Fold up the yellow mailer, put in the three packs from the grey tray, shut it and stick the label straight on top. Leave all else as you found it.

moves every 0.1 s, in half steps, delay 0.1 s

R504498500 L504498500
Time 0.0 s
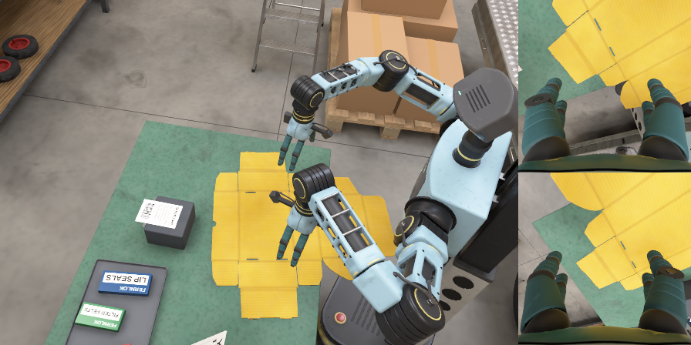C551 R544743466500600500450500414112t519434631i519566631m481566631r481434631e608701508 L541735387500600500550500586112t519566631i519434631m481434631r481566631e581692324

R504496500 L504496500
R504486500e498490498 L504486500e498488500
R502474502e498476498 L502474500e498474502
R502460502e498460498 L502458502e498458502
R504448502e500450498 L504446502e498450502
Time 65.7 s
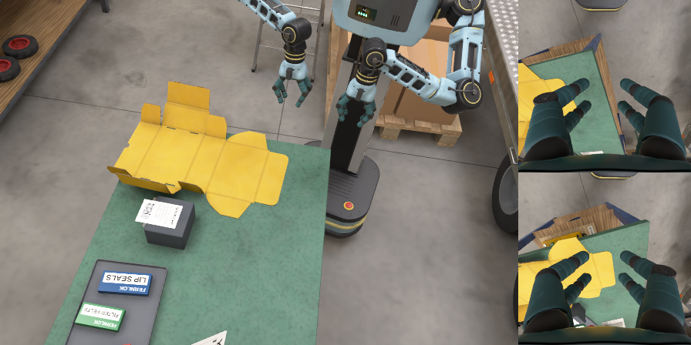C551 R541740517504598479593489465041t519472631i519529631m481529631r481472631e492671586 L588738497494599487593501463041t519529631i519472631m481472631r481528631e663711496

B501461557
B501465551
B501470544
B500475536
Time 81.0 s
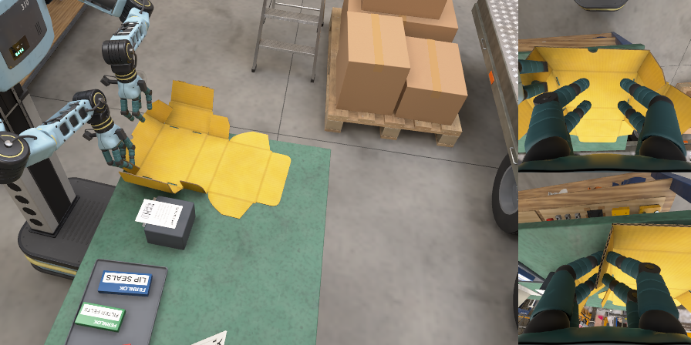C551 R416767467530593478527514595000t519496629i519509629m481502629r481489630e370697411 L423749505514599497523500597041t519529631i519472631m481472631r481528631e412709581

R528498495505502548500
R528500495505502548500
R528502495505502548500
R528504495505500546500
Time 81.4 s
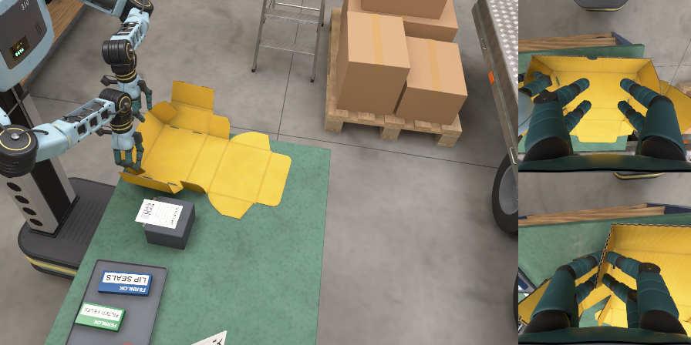C551 R421767466504598481524518596000t519496629i519508629m481502629r481489630e375695415 L423749505514599497523500597041t519529631i519472631m481472631r481528631e412709581

R528508495505500546500
R528510495505500546500e543500564
R526512495505500548500i500466474m500464468e547500575
R526512495503500546500
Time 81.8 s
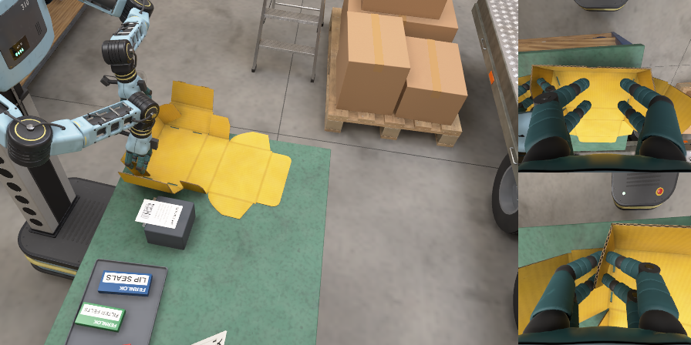C551 R425768465478596484518520596000t519495629i519508628m481502629r481489630e381696423 L423749505514599497523500597041t519529631i519472631m481472631r481528631e412709581

R526514495503498546500
R522516496503498542500
R512510497503498530500
R504506500i500467476m500464469
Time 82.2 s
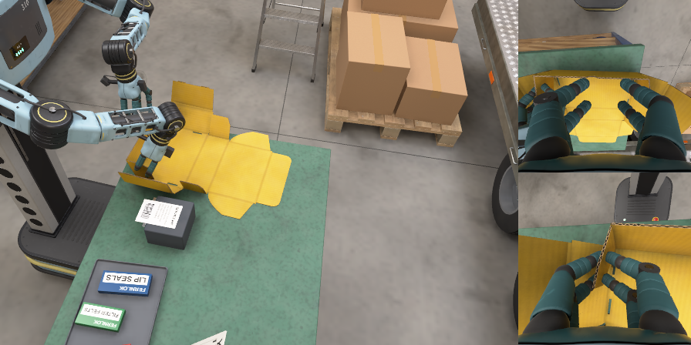C551 R429770464454588487512521597000t519495629i519508628m481502629r481489630e388697438 L423749505514599497523500597041t519529631i519472631m481472631r481528631e412709581

R498502500498500504500
hold
hold
hold
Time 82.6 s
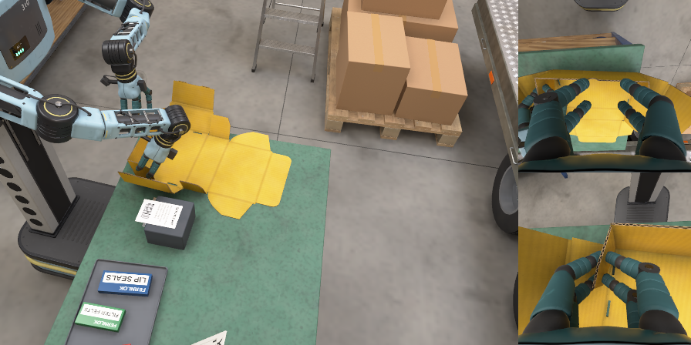C551 R430771464451586487511520597000t519495629i519508628m481502629r481489630e390698444 L423749505514599497523500597041t519529631i519472631m481472631r481528631e412709581

Rr500540468 L507518507500502498500
L513538511500504498500
L513558511500504498500
L509564507
L506570503
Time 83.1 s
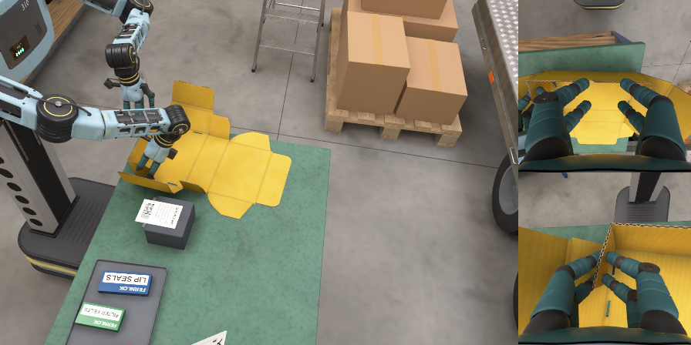C551 R430771464451586487511521597000t519495629i519507628m481502629r481489630e390698444 L425754506514599496524500597041t519529631i519472631m481472631r481528631e411711583

L504572502
L506574499
L508574499500500502500
L510570499501500506500
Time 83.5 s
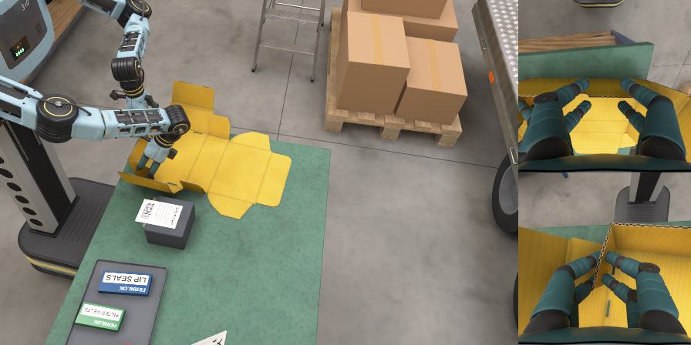C551 R430771464451586487511521597000t519495629i519508628m481502629r481489630e390698444 L426766506514599497525500597041t519529631i519472631m481472631r481528631e409714584

L510566497501500508500
L506558497501500510500
L502550498501500508500
L500536500501500508500
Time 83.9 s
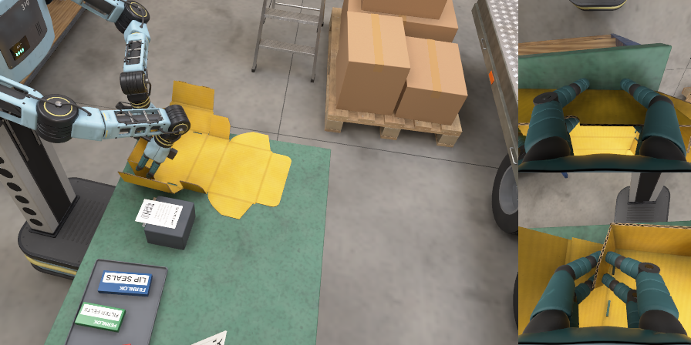C551 R430771464451586487511521597000t519495629i519507628m481502629r481489630e390698444 L428778506510599498525500597041t519529631i519472631m481472631r481528631e407717582

L500522500501500508500
L500514500503500512500
L502514502504500516500
L502512502507500523500r500500501
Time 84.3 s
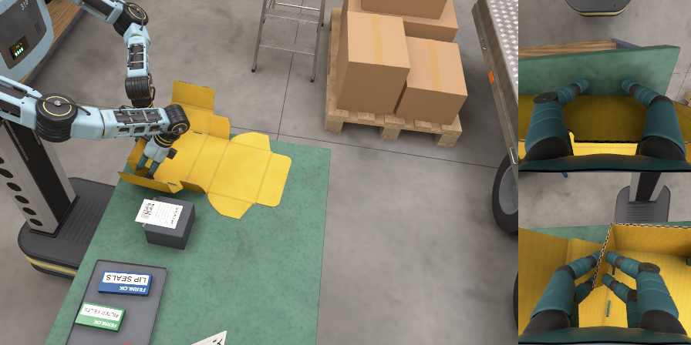C551 R430771464451586487511521597000t519495629i519508628m481502629r481489630e390698444 L428781505505600499525500597041t519529631i519472631m481472630r481529630e407718580

Rt499526481m500465470r500540467 L504510502507500529500m500499501
L504510500510500533500
L504510500510500535500m500499502r500500502
L502510502507500529500
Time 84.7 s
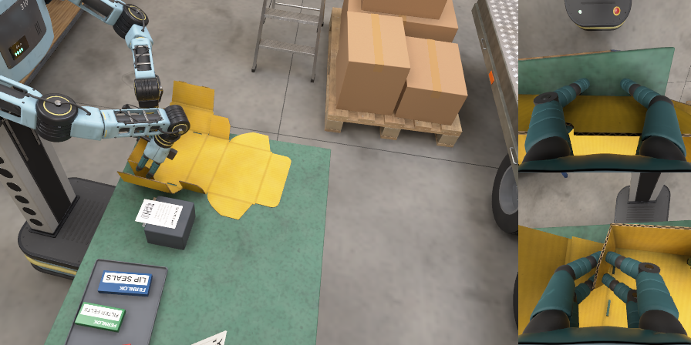C551 R430771464451586487511521597000t519495629i519508628m481502629r481489630e390698445 L428780505493600502525500597040t519528631i519472631m481472630r481528630e408717576

Ri501468477m501464469 L502512502
hold
Li500496501r500500503
L500516502506494513500m500499503
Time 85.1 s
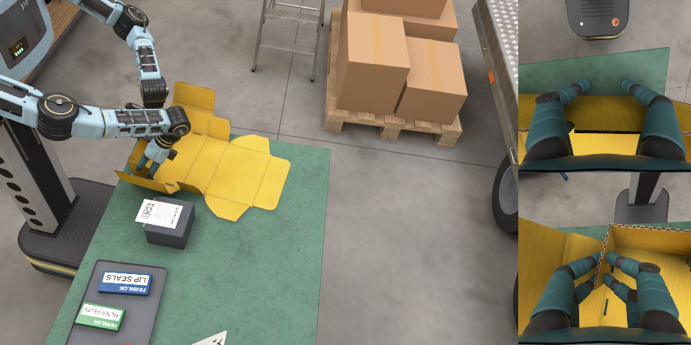C551 R429771464449585488511520597000t518495629i519507628m481502630r481490630e390699446 L428780505486599503527501596038t519528631i519474631m481472630r481528630e408716574

Li500495501r500501503
Li500496500
Li500495499m500498502
R500496498t500514493i500483491m500479487r500524487
Rt500501500i500501500m500499500r500499500
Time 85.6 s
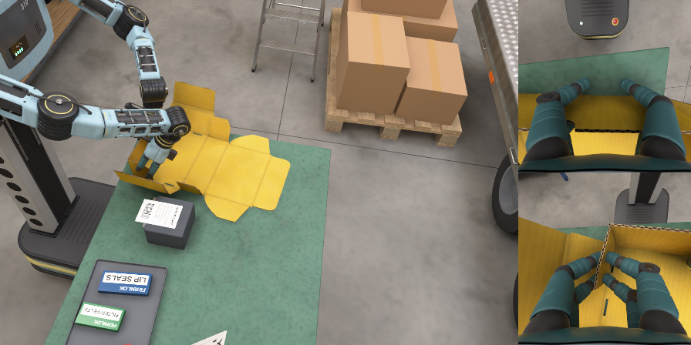C551 R429771464449585488511521597000t518495629i519507628m481502630r481490630e390699446 L428779505486599504527500596039t519528631i519473632m481472631r481528631e408716574

Rt500498500i500502500m500502500r500498500
Rt500496499i500503500m500504499r500496499 L500516502i500495500
Rt500489500i500511501m500515499r500491499
Rt500485501i500516502m500519500r500488500 Lr500502501
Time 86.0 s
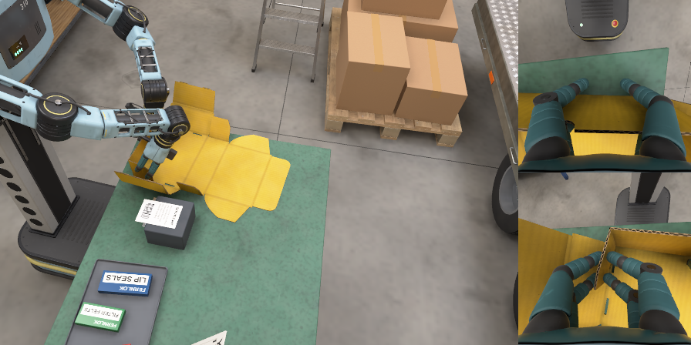C551 R429771464450586487511521597003t518492629i519511629m481505630r481486631e390699445 L428779505484599504527500596041t519528631i519471631m481472632r481527632e409716573

Rt500489502i500513502m500514501r500493501 Lr500503501
Ri500504501
Li500499500m500498501
Lr500503501
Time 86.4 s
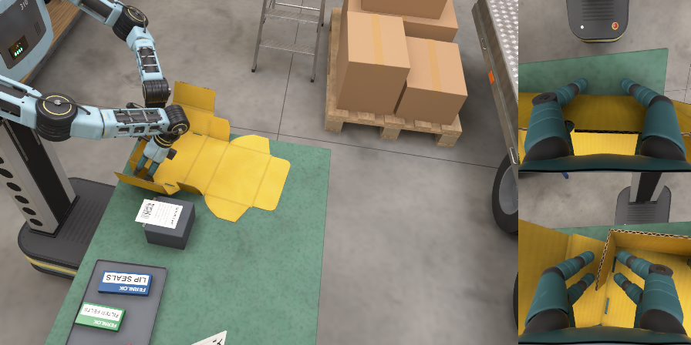C551 R429771464450586487511522597030t518478631i519524630m481522631r481477631e390698445 L429779505483598504526500596043t519528631i519470631m481472632r481527631e409716572

R506488501499502494500
R519468504496504484500 Li500500499
R533446506495508472500i500500501 Li500501500m500498501r500504501
R547430505494510464500
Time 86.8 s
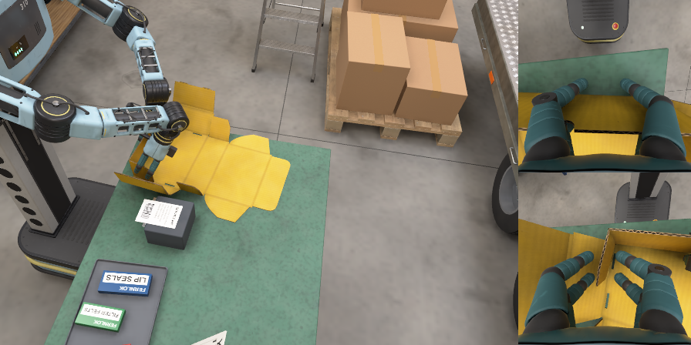C551 R431768464455588486513522597029t518478631i519522630m481522631r481477631e390697443 L429779505482598504526501596042t519528631i519470631m481472631r481528631e409716572

R566430499493510458500
R587444486495508456500
R606464472499506456500 Lm500497501
R618478461501504456500e512476517
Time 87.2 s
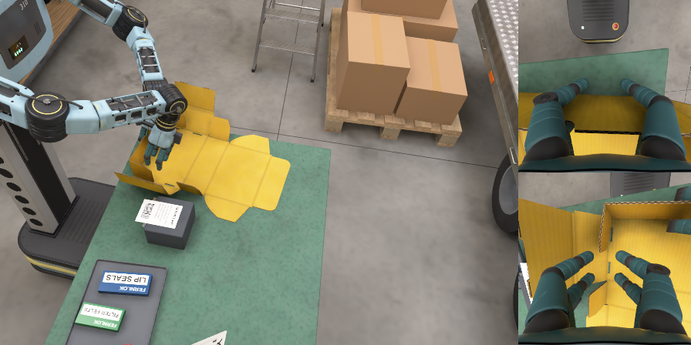C551 R443757464476596485523521595029t518478631i519523631m481522631r481477631e390691437 L428779505482598504526501596041t519528631i519471631m481472631r481528631e409716572

R610496443503502457500e505486506 Li500501500
R590512421510502461500e494496479 Lr500504502
R561538419510500467500
R535564438503500473500
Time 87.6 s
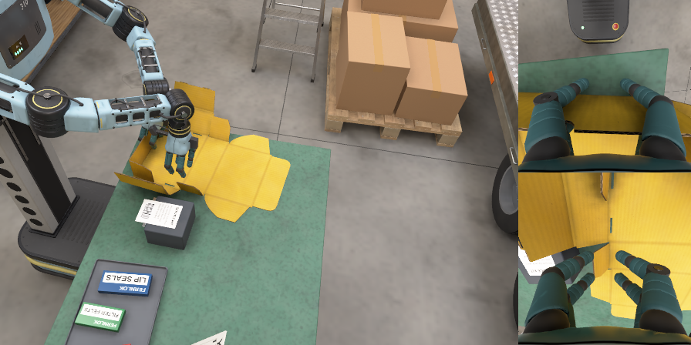C551 R461757454498599489529512595029t518478631i519523631m481522631r481477631e391688438 L429779505482598504526501597041t519528631i519471631m481472631r481528631e408716572

R517578472494500481500
R508576501488500487500 Lm500497501
R504558514489500491500 Li500499500r500504502
hold
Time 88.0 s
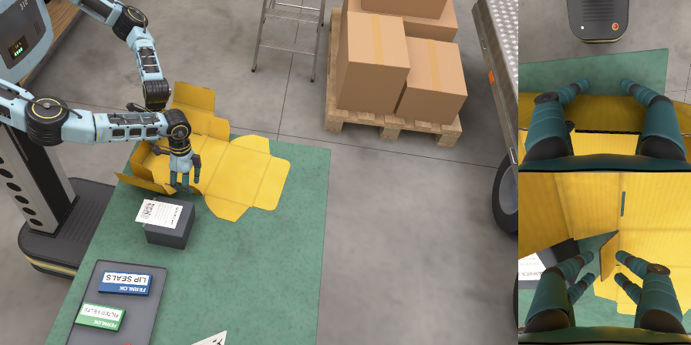C551 R464768449508599486530511595029t518478631i519523631m481522631r481477631e389693436 L429779505482598505526500597040t519528631i519472631m481472631r481528631e409716572

Lm500497501r500505502
hold
hold
R500502500
hold
